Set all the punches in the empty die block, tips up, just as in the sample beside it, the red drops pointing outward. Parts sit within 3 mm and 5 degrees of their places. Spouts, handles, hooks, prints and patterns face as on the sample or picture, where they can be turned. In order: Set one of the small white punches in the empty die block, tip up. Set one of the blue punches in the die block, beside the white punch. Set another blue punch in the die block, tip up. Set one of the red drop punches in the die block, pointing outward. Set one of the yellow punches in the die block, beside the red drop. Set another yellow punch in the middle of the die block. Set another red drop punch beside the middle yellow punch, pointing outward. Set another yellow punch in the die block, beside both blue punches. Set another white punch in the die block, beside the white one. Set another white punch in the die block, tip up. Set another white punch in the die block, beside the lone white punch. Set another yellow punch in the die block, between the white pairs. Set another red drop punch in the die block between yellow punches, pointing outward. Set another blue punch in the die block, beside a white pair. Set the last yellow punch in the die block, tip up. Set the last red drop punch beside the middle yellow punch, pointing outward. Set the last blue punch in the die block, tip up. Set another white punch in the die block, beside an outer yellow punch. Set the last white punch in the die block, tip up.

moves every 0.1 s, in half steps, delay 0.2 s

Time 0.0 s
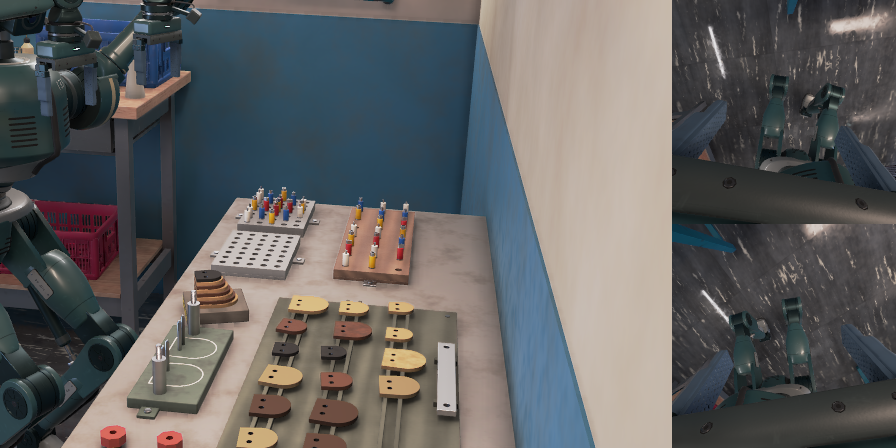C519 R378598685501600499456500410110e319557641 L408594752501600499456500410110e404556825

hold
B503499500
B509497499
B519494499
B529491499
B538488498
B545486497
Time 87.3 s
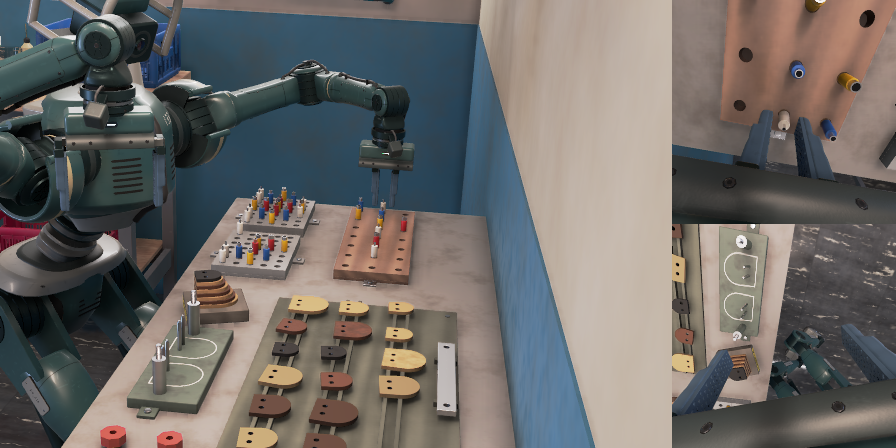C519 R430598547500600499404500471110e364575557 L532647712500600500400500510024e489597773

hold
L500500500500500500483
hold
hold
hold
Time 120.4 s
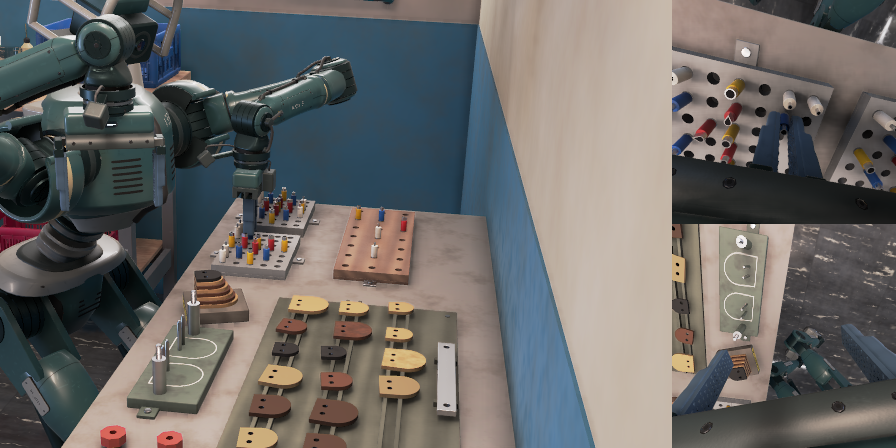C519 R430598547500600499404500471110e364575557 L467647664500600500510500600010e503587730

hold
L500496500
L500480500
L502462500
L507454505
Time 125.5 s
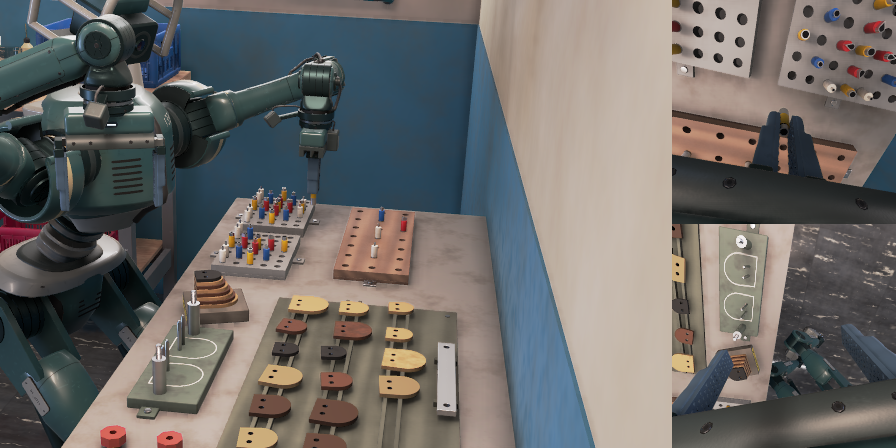C519 R430598547500600499404500471110e364575557 L494632683501600500510500600010e497590757

L441516458
L461532473
L478544485
L491542495
L498532500
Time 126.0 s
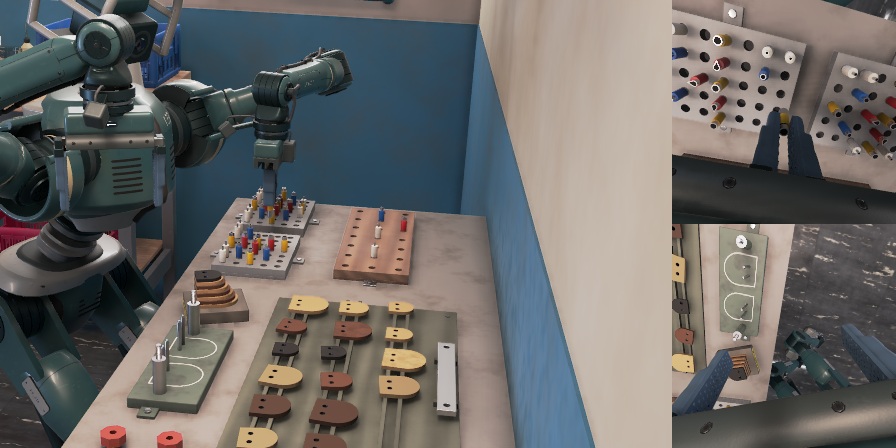C519 R430598546500600499404500471110e364575557 L475636671500600500510500600010e501585741

L500518500
hold
hold
hold
hold
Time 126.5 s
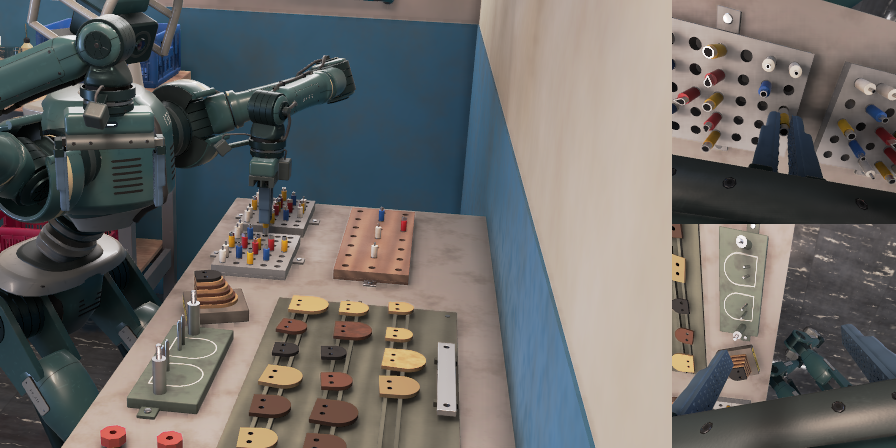C519 R430598547500600499404500471110e364575557 L474643670500600500510500600010e502588739

L500502500
L498506500
L498508500
L500508500
L500508500
L500508500
L500508500
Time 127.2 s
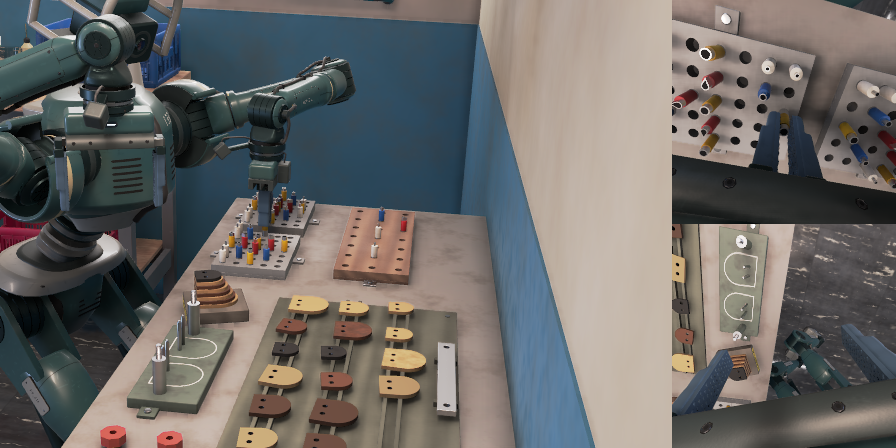C519 R430598547500600499404500471110e364575557 L474645670500600500510500600010e503589739

L500510502
L500510502
L500506500
hold
hold
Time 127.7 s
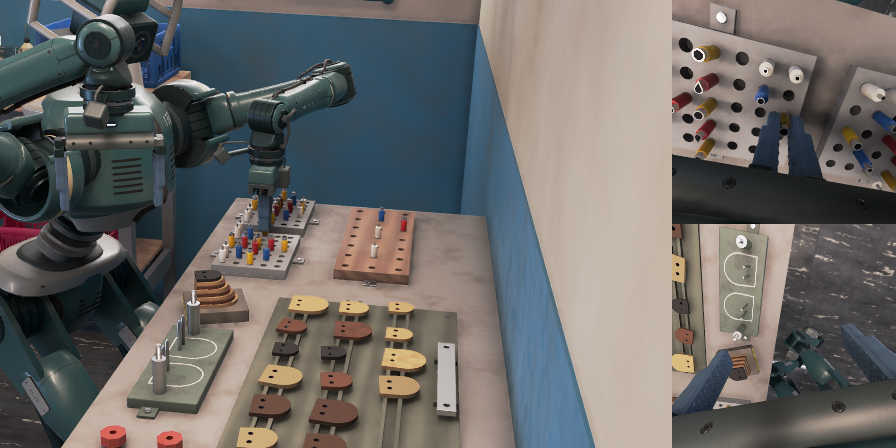C519 R430598547500600499404500471110e364575557 L474647670500600500510500600010e503590739

L500502500500500500514
hold
hold
hold
L500488500
L500470500e494480503
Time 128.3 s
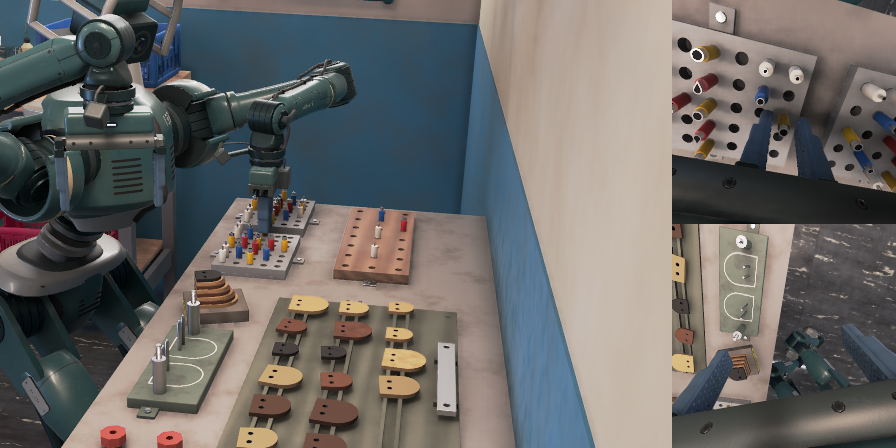C519 R430598547500600499404500471110e364575557 L474648670500600500510500600024e503590739

L506456501e489474505
L516452502
L535462508
L559476515
L578488518
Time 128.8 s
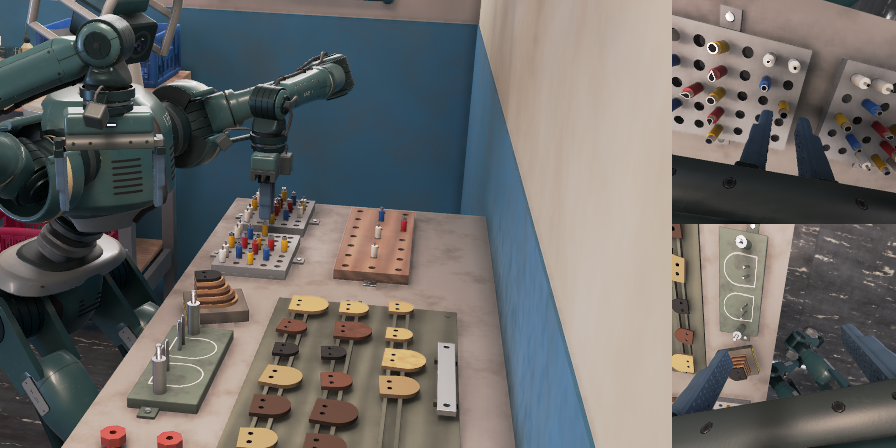C519 R430598546500600499404500471110e364575557 L475639670500600500510500600024e501586740

L594498522
L602502525e494516532
L604502525
L604500525
L606500525
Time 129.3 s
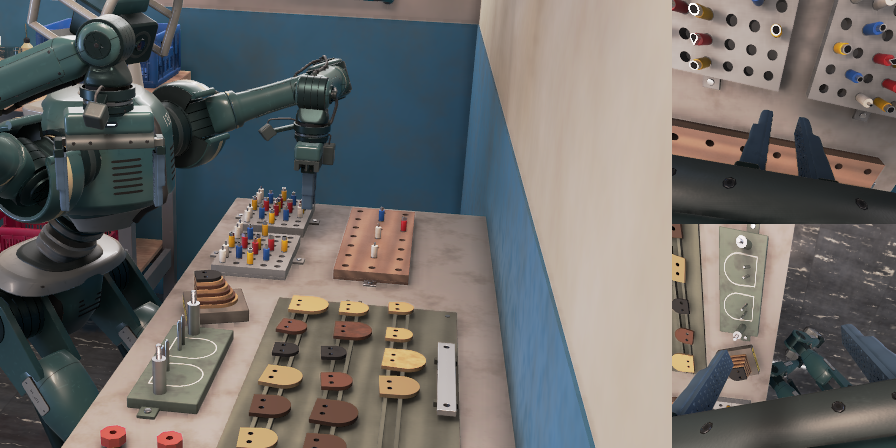C519 R430598547500600499404500471110e364575557 L497636675499600500510500600024e500590750

L604500525
L604502525
L598504522e503502492
L588506519e504496486
L569508515e506502485
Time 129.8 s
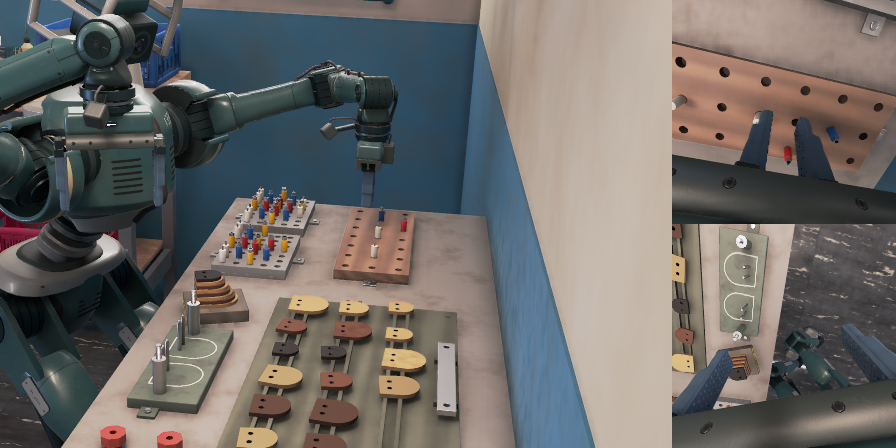C519 R430598547500600499404500471110e364575557 L525636682499600500510500600024e501594751

L545512510
L524510505
L510504501
hold
L500500498500500498500
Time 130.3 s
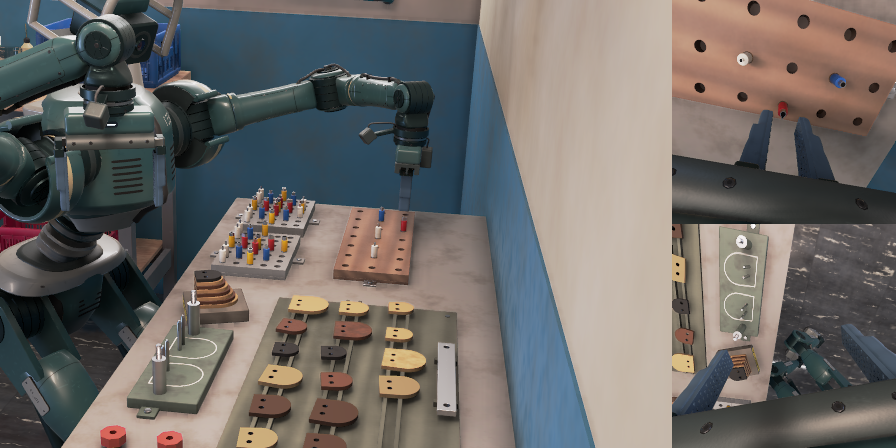C519 R430598547500600499404500471110e364575557 L541639686499600500510500600024e502595748

hold
hold
L498516500
L496532500
L498538500
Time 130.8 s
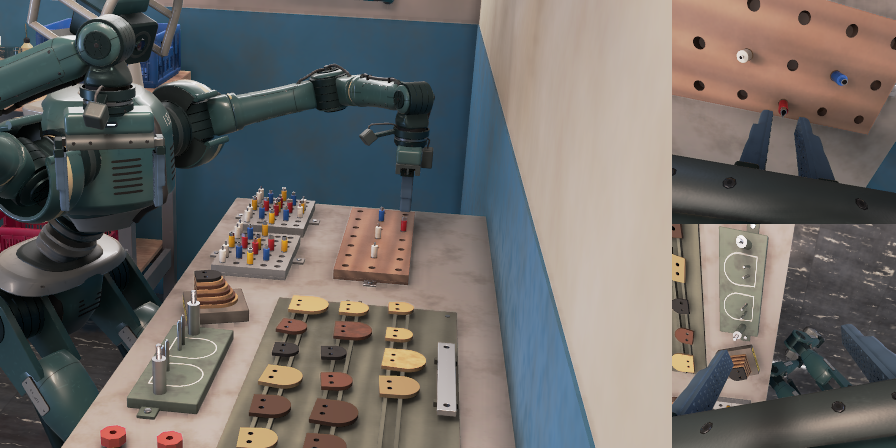C519 R430598547500600499404500471110e364575557 L541639686500600500510500600024e502595748

L500532500
L500522500
L500512500
L500504500
hold
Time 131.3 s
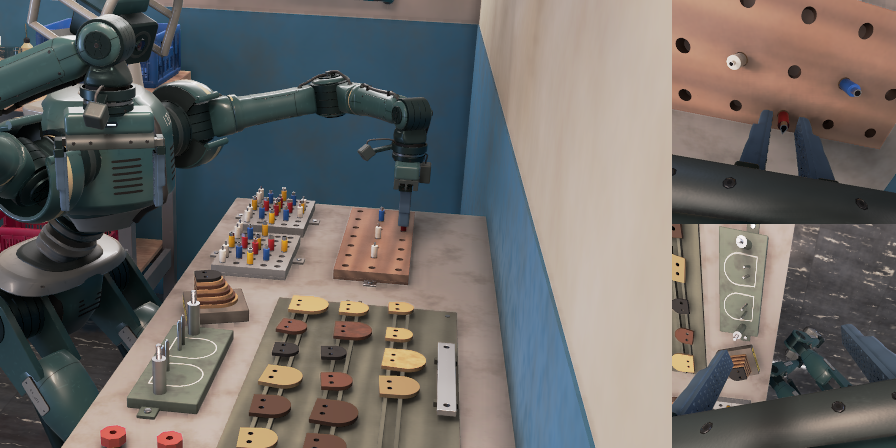C519 R430598547500600499404500471110e364575557 L541647686500600500510500600024e502598749

L500500500498500500483
hold
hold
hold
hold
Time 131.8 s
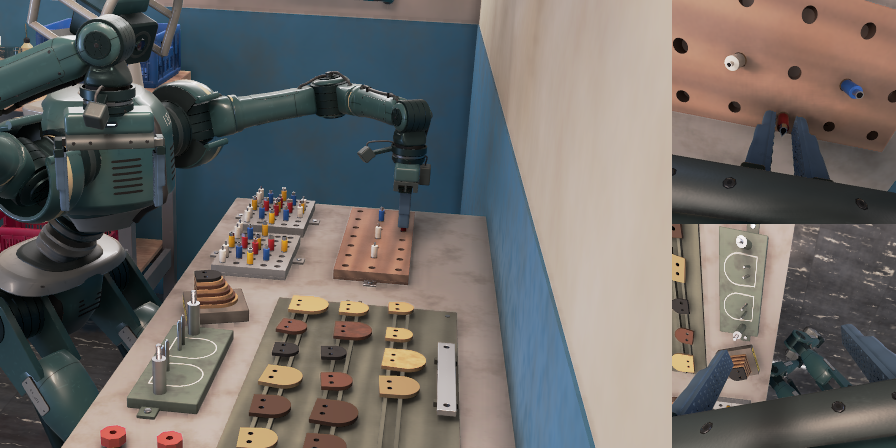C519 R430598547500600499404500471110e364575557 L541647686500600500510500600011e502599750

hold
L500498500
L500484500
L500468500
L496452498502492500500
L489444495502482500500e497472492
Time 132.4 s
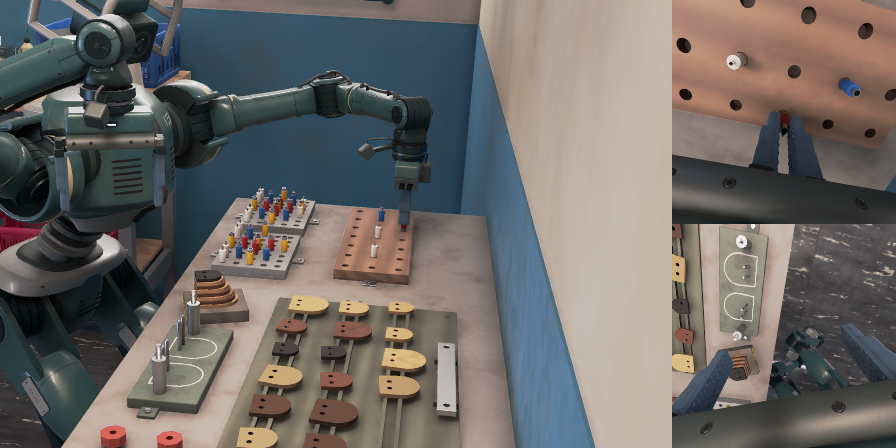C519 R430598547500600499404500471110e364575557 L541645686500600499510501600010e502598749

L475446489500472500500e495470495
L464458485500464500500
L450478480500462500500
L439492474500464500500
L435500472500464500500
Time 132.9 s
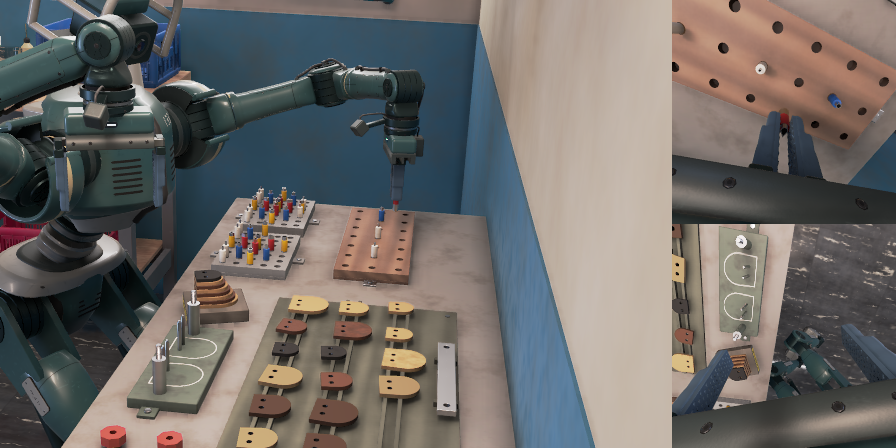C519 R430598547500600499404500471110e364576557 L535632683500600500486500599010e501592748

L435500472500462502500
L433500472500462502500e499486494
L433500472500462500500e499484490
L433500474500462500500e499484488
L435500472500462502500e500484484
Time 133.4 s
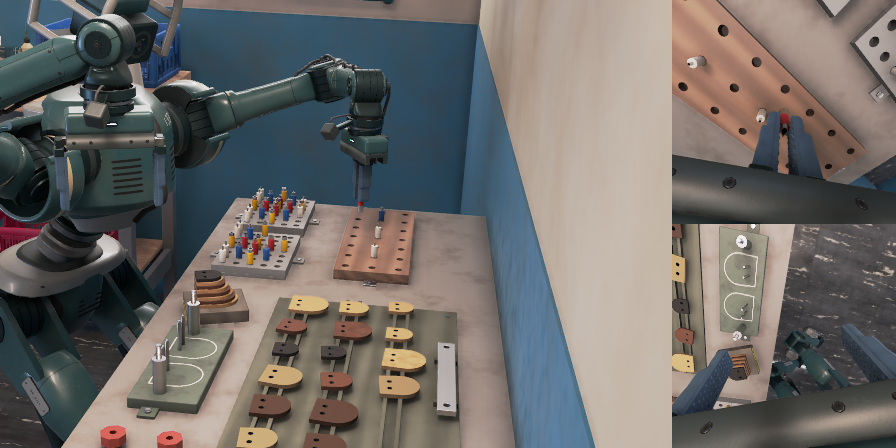C519 R430598547500600499404500471110e364575557 L517632676500600500454500589010e501590748

L435500474500462502500
L435500474500462500500
L435500472502462500500
L435500472502462502500
L435500472500464502500
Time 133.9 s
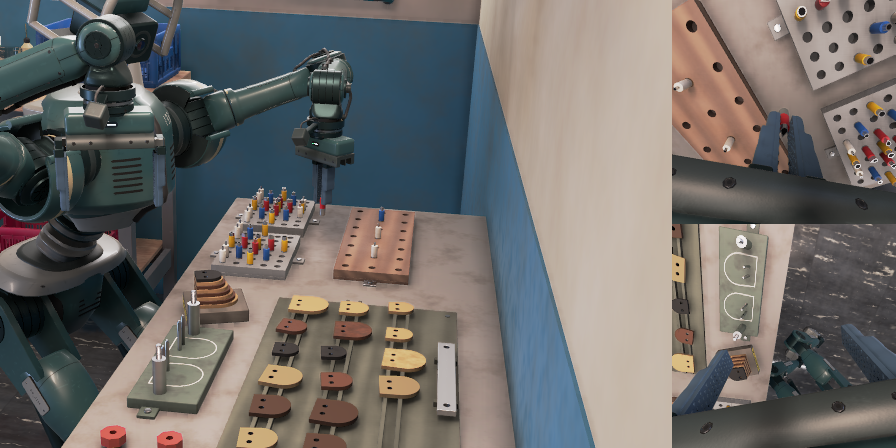C519 R430598547500600499404500471110e364575557 L499632669501600500426501567010e500586744

L435498474500464500500e494472469
L435500474500462500500
L437502474500462500500
L446506477500462500500
L458514481500464500500
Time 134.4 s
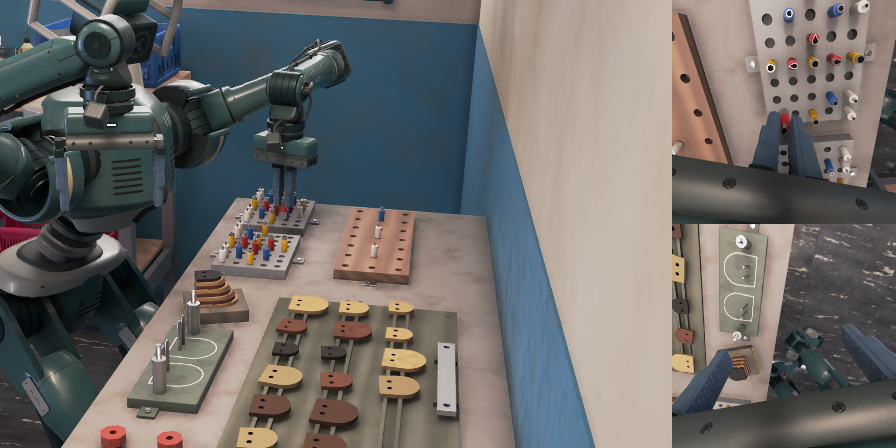C519 R430598546500600499404500471110e364575557 L481632661500600500407500538010e499579735

L471532488500468502500
L485544494500476502500
L494542499500486500500
L498532500e504506497
L500518500e500500498
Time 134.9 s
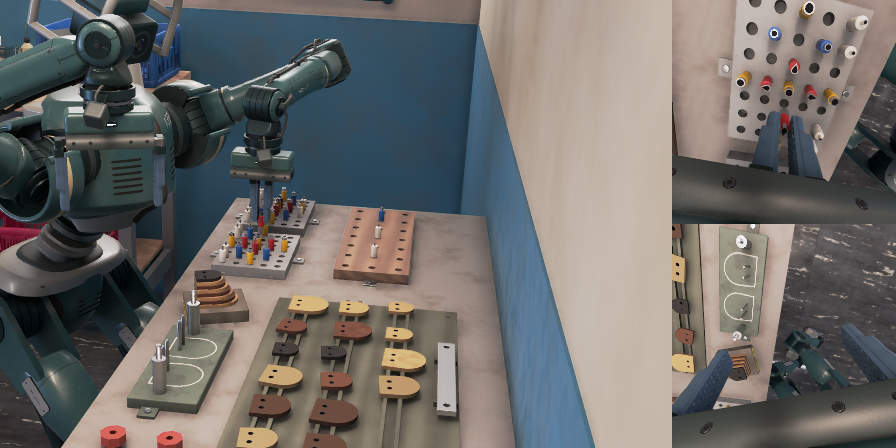C519 R430598547500600499404500471110e364575557 L473640658500600500401500511010e499577727

L500506500
hold
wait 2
L500500498
L500502498
L500506498
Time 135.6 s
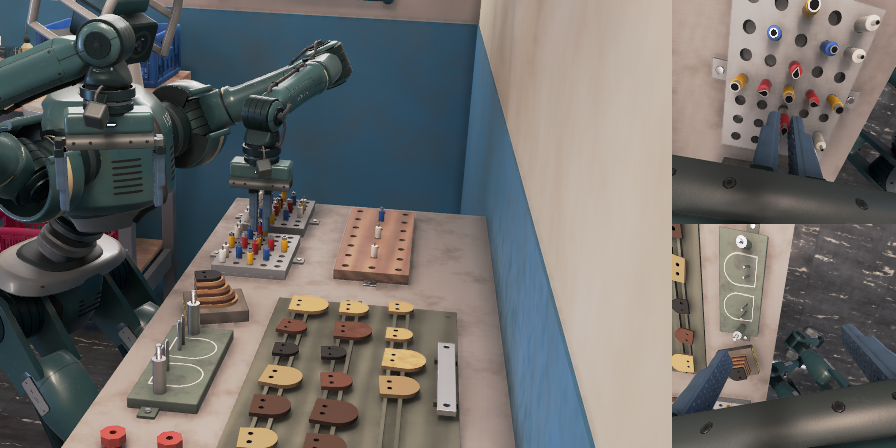C519 R430598547500600499404500471110e364575557 L473643658500600500400500510010e499578726

L500508500
L500510500
L500510500
L500510500
L500508500
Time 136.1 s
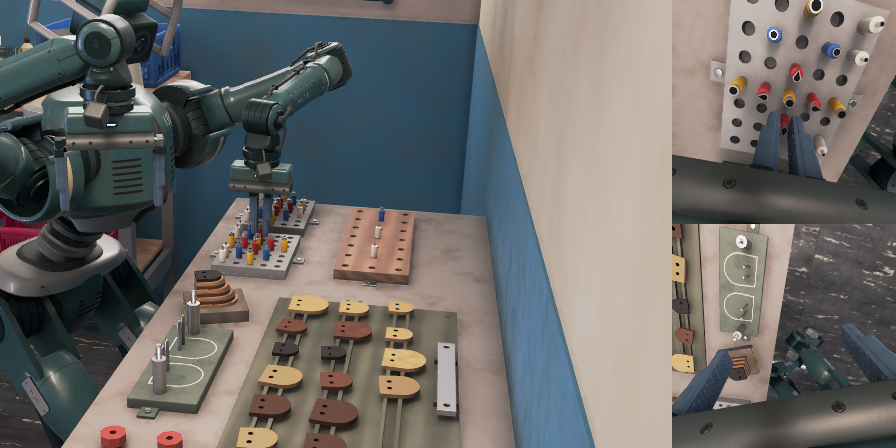C519 R430598547500600499404500471110e364575557 L473645657500600500400500509010e500579726

L500508500
L500508500
L500506500
hold
hold
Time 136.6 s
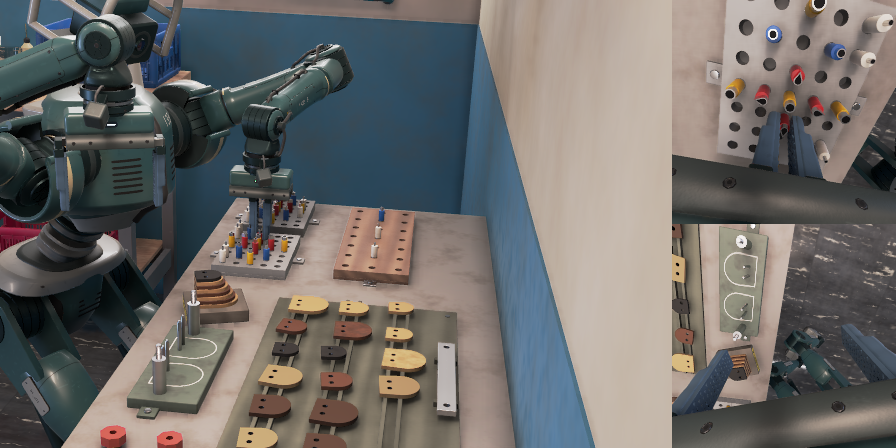C519 R430598547500600499404500471110e364575557 L473647657500600500400500510010e500580725

L500500500500500500514
hold
hold
hold
L500490500
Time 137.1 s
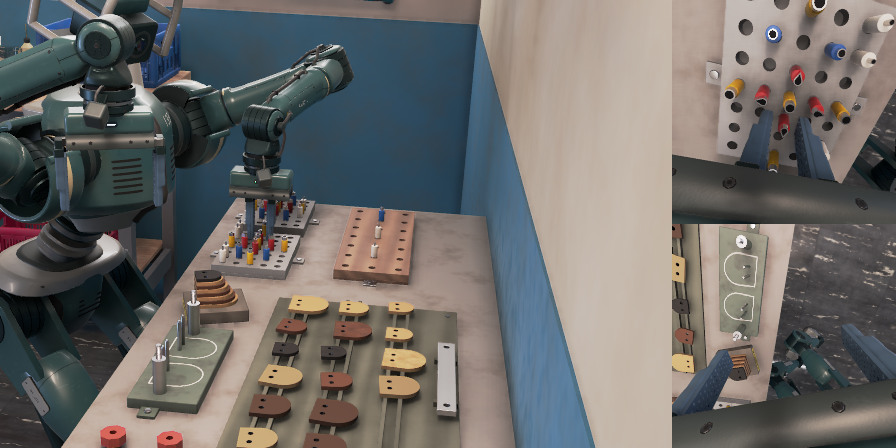C519 R430598547500600499404500471110e364575557 L473647657500600500400500510024e500580725

L500470500
L506456503
L513452508
L528460522
L550476536e497504556
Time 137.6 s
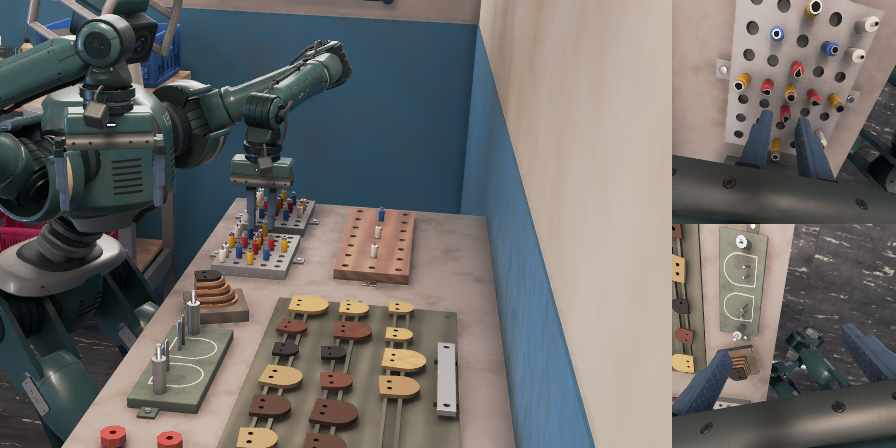C519 R430598546500600499404500471110e364575557 L473641658500600500400500510024e500578727

L568490551e497514570
L579496560e495522574
L587500565500500500500e492530578
L589502565e491534571
L587502565e488528563
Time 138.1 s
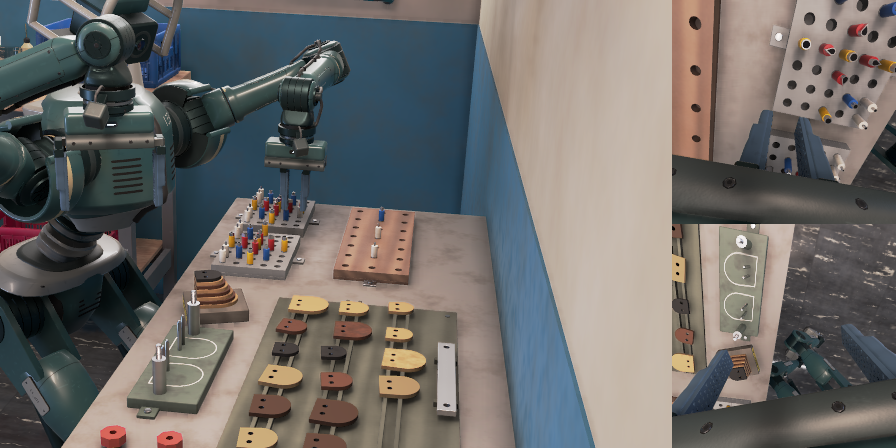C519 R430598547500600499404500471110e364575557 L490636670500600500400500510024e499580742

L589500565e485522555
L589500565
L589500565
L583502561
L576506556
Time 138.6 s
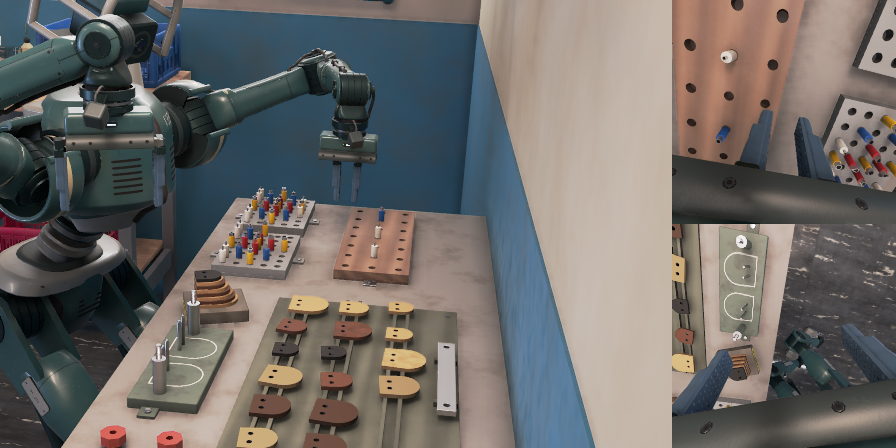C519 R430598547500600499404500471110e364575557 L514636688500600500400500509024e496588759

L557510541
L539512529
L520510515500502498500
L507506505
hold
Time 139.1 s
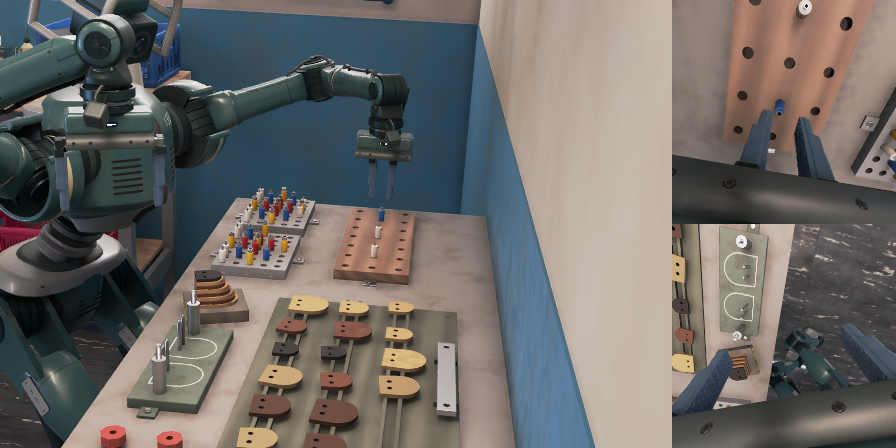C519 R430598547500600499404500471110e364575557 L530638700500600500400500509024e494593764

hold
hold
L500514498e500498500
L500530498e500500500
L500536498
L500532500
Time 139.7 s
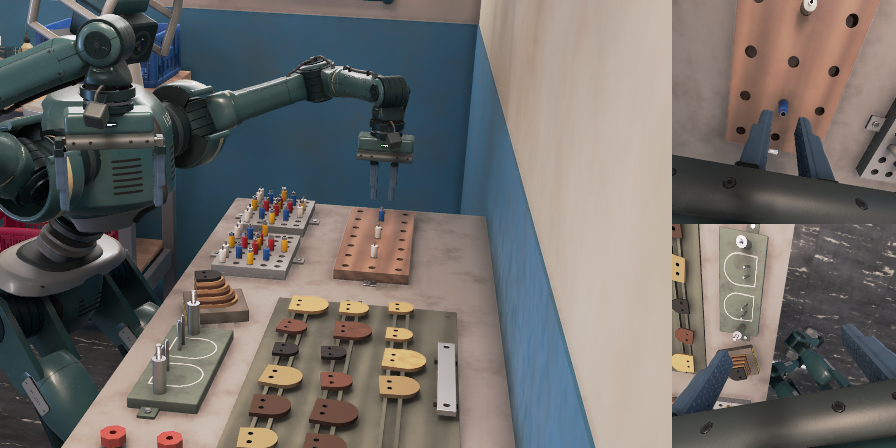C519 R430598547500600499404500471110e364575557 L531640700500600500401500510024e494593764

L500522500
L500512500
L500504500
hold
L500500500500500500483
